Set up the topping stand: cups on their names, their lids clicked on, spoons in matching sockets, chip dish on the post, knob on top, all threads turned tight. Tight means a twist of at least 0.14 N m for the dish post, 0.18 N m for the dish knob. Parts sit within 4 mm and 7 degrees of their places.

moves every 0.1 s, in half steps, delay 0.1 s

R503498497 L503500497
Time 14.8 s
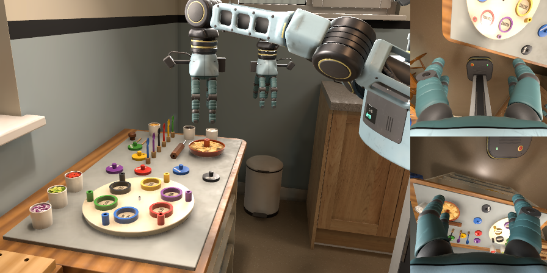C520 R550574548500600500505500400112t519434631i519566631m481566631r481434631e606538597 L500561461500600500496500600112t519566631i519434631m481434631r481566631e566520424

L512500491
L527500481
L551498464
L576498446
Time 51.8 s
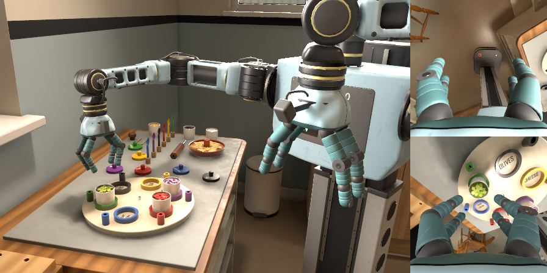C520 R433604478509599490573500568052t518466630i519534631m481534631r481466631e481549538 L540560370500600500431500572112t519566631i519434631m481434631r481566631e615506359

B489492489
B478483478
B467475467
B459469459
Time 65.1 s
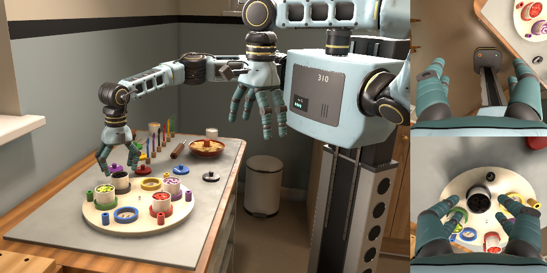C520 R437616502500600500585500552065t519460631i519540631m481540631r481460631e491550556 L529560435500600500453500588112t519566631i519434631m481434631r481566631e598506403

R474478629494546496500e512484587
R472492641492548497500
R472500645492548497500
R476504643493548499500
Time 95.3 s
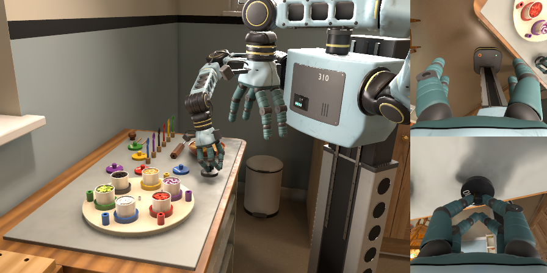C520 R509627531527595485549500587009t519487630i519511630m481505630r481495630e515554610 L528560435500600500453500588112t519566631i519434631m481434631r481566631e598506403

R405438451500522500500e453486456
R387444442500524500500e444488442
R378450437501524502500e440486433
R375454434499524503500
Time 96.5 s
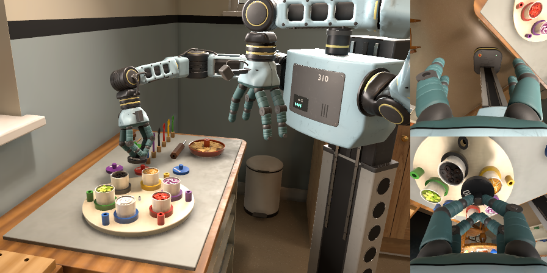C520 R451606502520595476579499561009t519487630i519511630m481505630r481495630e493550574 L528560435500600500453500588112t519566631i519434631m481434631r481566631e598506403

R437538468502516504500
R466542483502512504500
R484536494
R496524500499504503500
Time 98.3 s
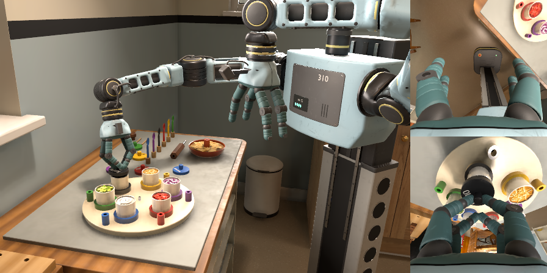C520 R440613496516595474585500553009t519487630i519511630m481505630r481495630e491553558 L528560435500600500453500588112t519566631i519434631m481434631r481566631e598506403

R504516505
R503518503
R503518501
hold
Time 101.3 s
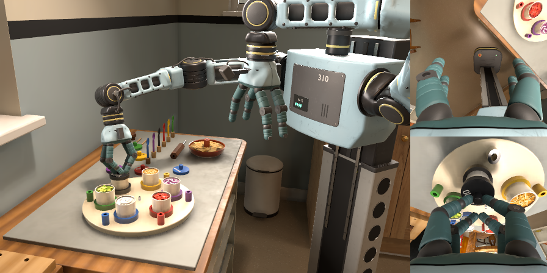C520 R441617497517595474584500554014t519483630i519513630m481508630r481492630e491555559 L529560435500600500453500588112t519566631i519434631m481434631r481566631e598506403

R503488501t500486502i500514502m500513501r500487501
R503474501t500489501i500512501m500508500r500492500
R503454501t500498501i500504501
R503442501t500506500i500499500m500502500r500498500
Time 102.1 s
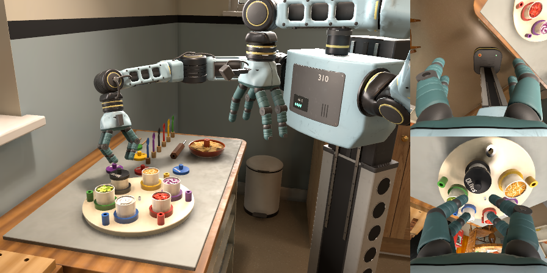C520 R441607497517595474584500554034t519475631i519525631m481524631r481476631e491551560 L529560435500600500453500588112t519566631i519434631m481434631r481566631e598506403

R503494501
hold
hold
B500500501
B504502510
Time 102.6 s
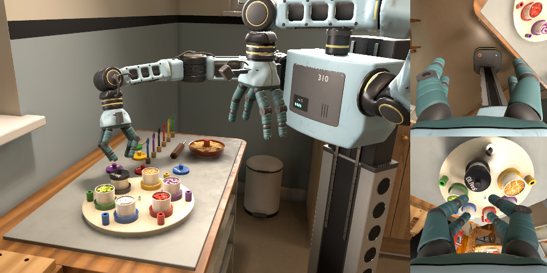C520 R441606497517595474584500554033t519476631i519524631m481524631r481476631e491550560 L528560435500600500453500588112t519566631i519434631m481434631r481566631e598506403

B509505527
B515508544
R501500493503500501500 B519510555
R502500495 B520511560
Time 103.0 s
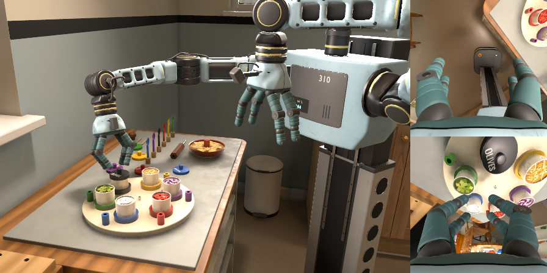C520 R440606478519595475578500562033t519476631i519524631m481524631r481476631e486551548 L533560424500600500445501584112t519566631i519434631m481434631r481566631e604506400

B519511557
B515509546
B510506530
hold
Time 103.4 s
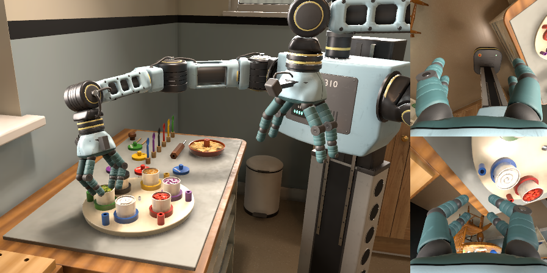C520 R443606445522595480568500573033t519476631i519524631m481524631r481476631e477550521 L544561406500600500433500574112t519566631i519434631m481434631r481566631e619506394

hold
hold
hold
hold
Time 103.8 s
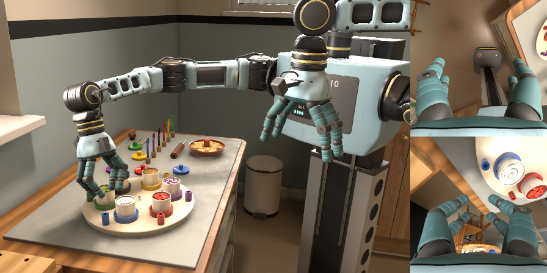C520 R444605444522595479567500574033t519476631i519524631m481524631r481476631e476550517 L545560406500600500432500573112t519566631i519434631m481434631r481566631e621506393

hold
hold
hold
hold
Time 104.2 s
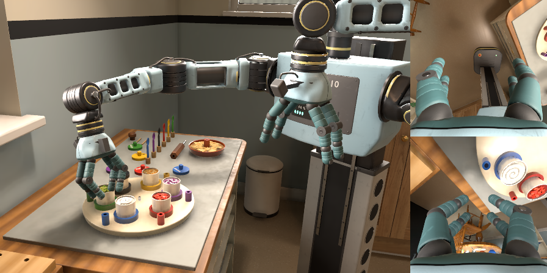C520 R444606443522595479567500574033t519476631i519524631m481524631r481476631e476550517 L545561406500600500432500573112t519566631i519434631m481434631r481566631e620506393

hold
hold
R502496502t500499500i500501500m500502500r500498500
R503488506t500498500i500502500m500503500r500497500
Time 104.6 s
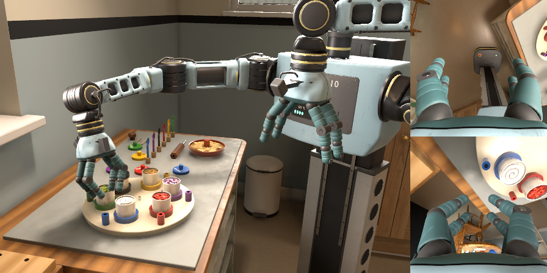C520 R444606443522595479567500574033t519476631i519524631m481524631r481476631e476550517 L545560406500600500432500573112t519566631i519434631m481434631r481566631e620506393

R504478513500500502500
R506474535503500504500
R507474562503498504500
R510480594505498505500
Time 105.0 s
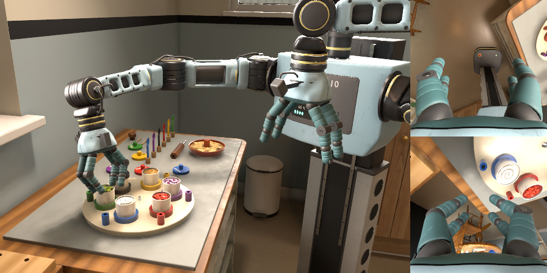C520 R444603446521596480567500574036t519474631i519526631m481526631r481474631e476549520 L545560406500600500432500573112t519566631i519434631m481434631r481566631e620506393

R513488618505498505500
R513494634507498507500
R515498644509498506500
R516500648509496506500
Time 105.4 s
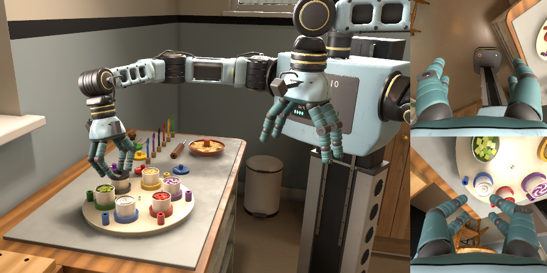C520 R445601465518597483566501575037t519474631i519526631m481527631r481473631e475548538 L545560406500600500432500573112t519566631i519434631m481434631r481566631e620506393

R516502649509496506500
R516502649510496508500
R516502649510498508500
R516502649510498508500
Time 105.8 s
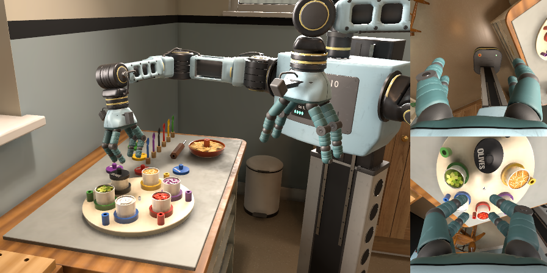C520 R447601489513598487565501576037t519474631i519526631m481527631r481473631e480548559 L544560406500600500432500573112t519566631i519434631m481434631r481566631e620506393

R516502649509498506500
R514502650509496506500
R516506649509496506500
R515518646510496508500
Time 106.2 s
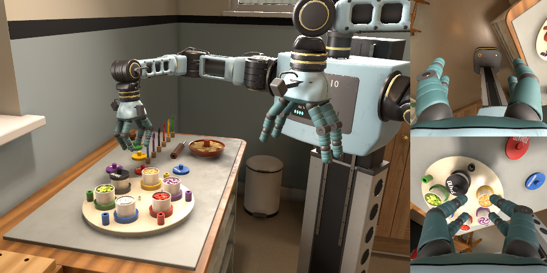C520 R449602513508599492564501577037t519474631i519526631m481527631r481473631e490549576 L544560406500600500432500573112t519566631i519434631m481434631r481566631e620506393

R514536640510498508500e579512569 Le500500500
R513564620510498508500e571512555
R511586596508498509500e556508539
R509596563507498507500e532502521
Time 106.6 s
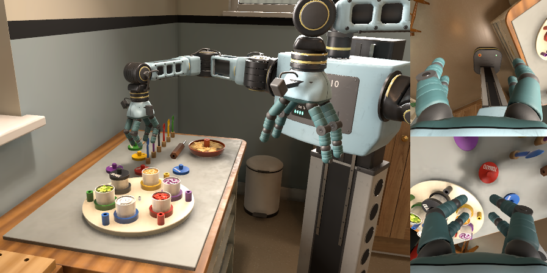C520 R451609535504600496563501578037t519474631i519526631m481527631r481473631e503551589 L545560406500600500432500573112t519566631i519434631m481434631r481566631e620506393

R507590537507498507500e516500509
R505572519e502500502
R504552510e498502498
R505530503
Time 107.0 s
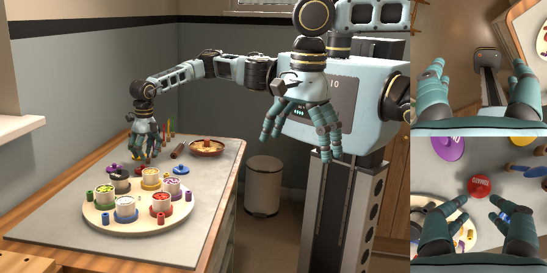C520 R451623541501600500562500578037t519474631i519526631m481527631r481473631e507551591 L544560406500600500432500573112t519566631i519434631m481434631r481566631e620506393

R504514501
R502504500
hold
hold
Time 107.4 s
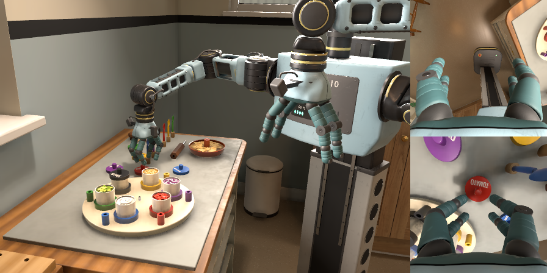C520 R451626542500600500562500578037t519474631i519526631m481527631r481473631e507552591 L544560406500600500432500573112t519566631i519434631m481434631r481566631e620506393

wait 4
R504498497
hold
hold
R502498500
hold
hold
R502510502t500505500i500495500m500496500r500504500
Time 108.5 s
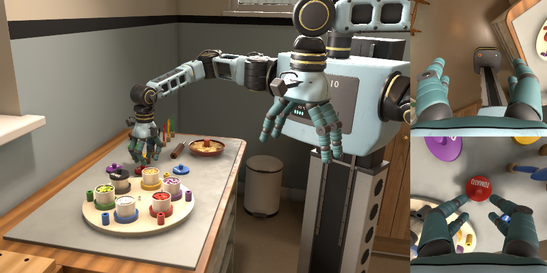C520 R451626541500600500562500578037t519474631i519526631m481527631r481473631e507552591 L544560406500600500432500573112t519566631i519434631m481434631r481566631e620506393

R502520502500498502500
R502532502t500505500i500495500m500496500r500504500
R502538502t500505500i500495500m500496500r500504500
R502534502t500505500i500495500m500496500r500504500
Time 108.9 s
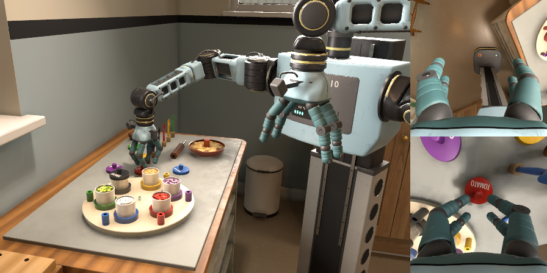C520 R451630542500600500562500579027t519479631i519522631m481523631r481477631e506552590 L544560406500600500432500573112t519566631i519434631m481434631r481566631e620506393

R502526500t500505500i500495500m500496500r500504500
R502514500t500505500i500495500m500496500r500504500
R502506500t500505500i500495500m500496500r500504500
Rt500505500i500495500m500496500r500504500
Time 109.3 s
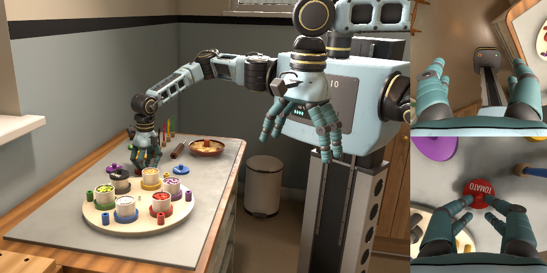C520 R451634542500600500562500579015t519485631i519516631m481519631r481481631e505552590 L544560406500600500432500573112t519566631i519434631m481434631r481566631e620506393

Rt500503500i500498500m500496500r500504500
Rt500499500i500501500m500496501r500504501
Rm500496500r500504500
Ri500500499m500496500r500504500
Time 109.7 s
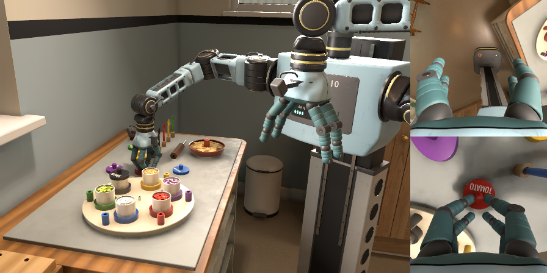C520 R451634542500600500562500579014t519486632i519516632m481514631r481486631e505552589 L545560406500600500432500573112t519566631i519434631m481434631r481566631e620506393

Rm500495500r500505500
Rt500501500m500495500r500505500
Rm500495500r500505500
Rm500495500r500505500
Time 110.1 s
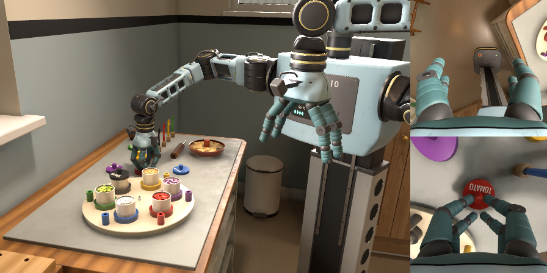C520 R451634542500600500562500579015t519485631i519516631m481509631r481491631e505552589 L544560406500600500432500573112t519566631i519434631m481434631r481566631e620506393

Rt500502500i500499500m500499500r500501500
Rt500509496i500487495m500489494r500511494
Rt500517492i500476489m500478487r500522487
Rt500521489i500469483m500472481r500528481
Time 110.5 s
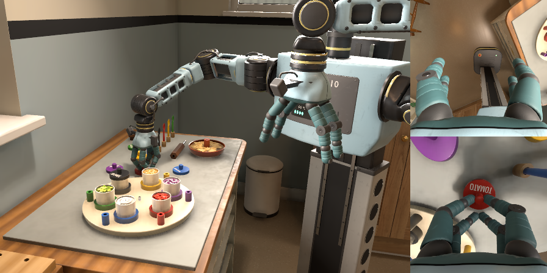C520 R451634542500600500562500579011t519488631i519515631m481506630r481494630e505552589 L544560406500600500432500573112t519566631i519434631m481434631r481566631e620506393

Rt500519490
hold
hold
R502486500
R504472499500496500500
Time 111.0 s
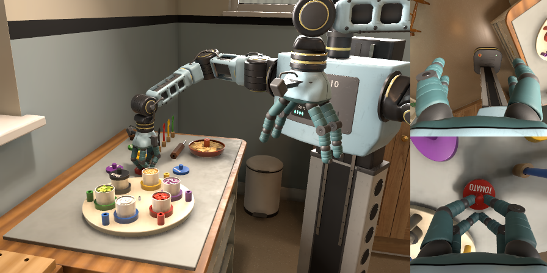C520 R451634542500600500562500579009t519489630i519514630m481505630r481495630e505552589 L544560406500600500432500573112t519566631i519434631m481434631r481566631e620506393

R505448495500490500500
R508428486500484500500
R515410467500478500500
R523402443500474500500
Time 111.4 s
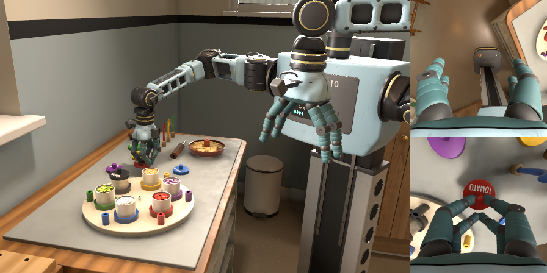C520 R452626540499600500557500582009t519489630i519514630m481505630r481495630e506551591 L544560406500600500432500573112t519566631i519434631m481434631r481566631e620506393

R533414411500470500500
R541434387502468500500
R548462370502468498500
R553480363500468498500
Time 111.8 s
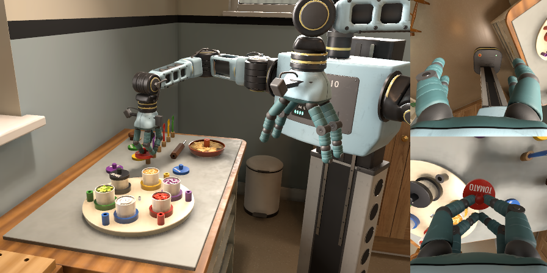C520 R457613526499600500543500590009t519489630i519514630m481505630r481495630e503551589 L545560406500600500432500573112t519566631i519434631m481434631r481566631e620506393

R555492360500466498500
R554496358498466500500
R554498358498466500500e424494402 Le500498500
R554500358498468500500
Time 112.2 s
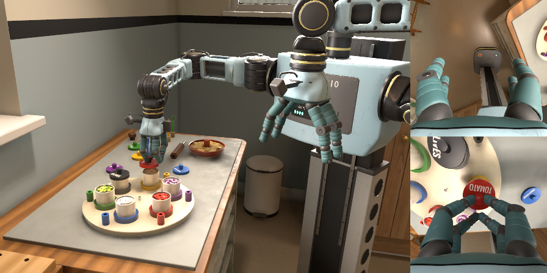C520 R465611503500600501525499597009t519489630i519514630m481505630r481495630e491551577 L544560406500600500432500573112t519566631i519434631m481434631r481566631e620506393

R553500361498468500500
R552500367500470500500
R546502380498472500500
R539506400498476498500
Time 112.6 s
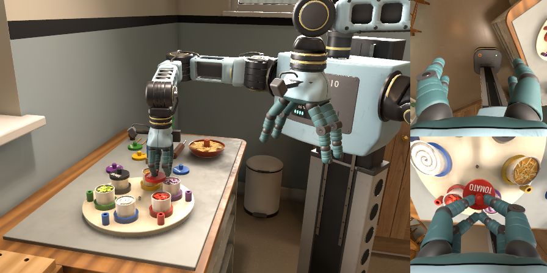C520 R473612481500600501507499600009t519489630i519514630m481505630r481495630e480550559 L544560406500600500432500573112t519566631i519434631m481434631r481566631e620506393

R530510428498482498500
R520514454
R510512476498494500500
hold
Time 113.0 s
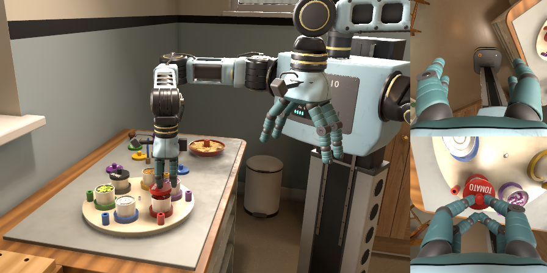C520 R477614469500600501498499600009t519489630i519514630m481505630r481495630e476550546 L545560406500600500432500573112t519566631i519434631m481434631r481566631e620506393

R502504498
Rt500518491i500470482
hold
hold
hold
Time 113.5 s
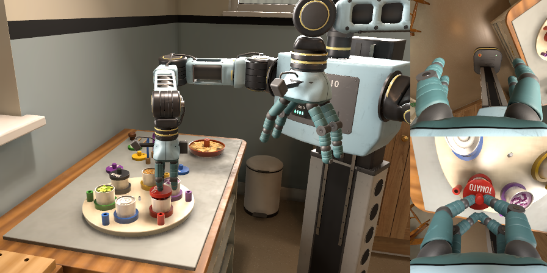C520 R477614468500600500497500600009t519489630i519514630m481505630r481495630e476550544 L545560406500600500432500573112t519566631i519434631m481434631r481566631e620506393

hold
hold
R502500502
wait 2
R503502504501500504500
R505506503501500506500
R505512503
R505518503
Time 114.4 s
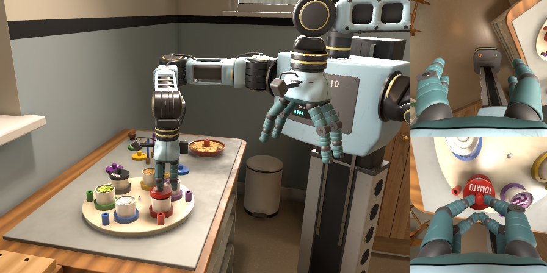C520 R477615469499600500497500600009t519489630i519514630m481505630r481495630e476551545 L545560406500600500432500573112t519566631i519434631m481434631r481566631e620506393

R502520502
R502520502
hold
hold
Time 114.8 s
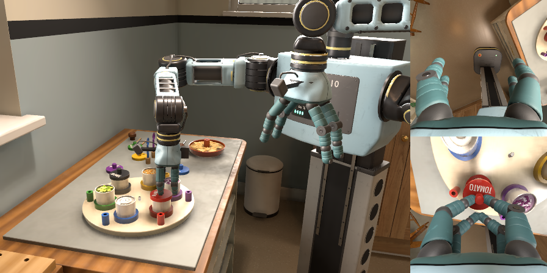C520 R478618469498600500497499600009t519489630i519514630m481505630r481495630e476552544 L545560406500600500432500573112t519566631i519434631m481434631r481566631e620506393

hold
hold
R502512502
R502518502
R502524502
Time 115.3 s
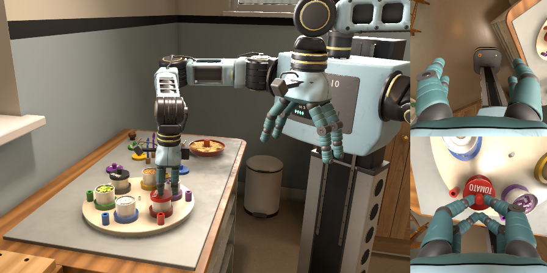C520 R478618469497600500497500600009t519489630i519513630m481505630r481495630e476552544 L545560406500600500432500573112t519566631i519434631m481434631r481566631e620506393

R502530502t500517492
R502530502502500498500t500519490i500471484
hold
hold
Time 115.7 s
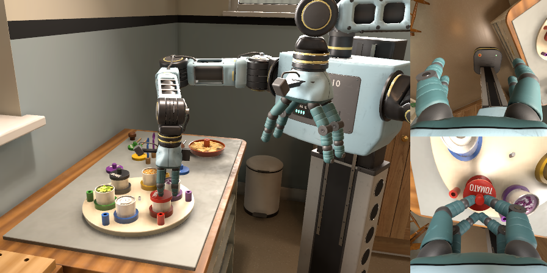C520 R478619469495600500497500600008t519490629i519514629m481505630r481495630e476552544 L545560406500600500432500573112t519566631i519434631m481434631r481566631e620506393

hold
R501520504e500500498
R501512504
R501504504
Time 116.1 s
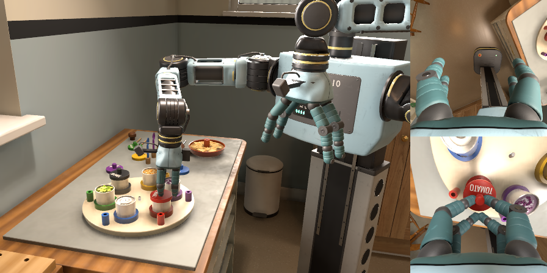C520 R478619469495600501497499600008t519490629i519514629m481505630r481495630e476552544 L545560406500600500432500573112t519566631i519434631m481434631r481566631e620506393

R501500504
R503498504
hold
hold
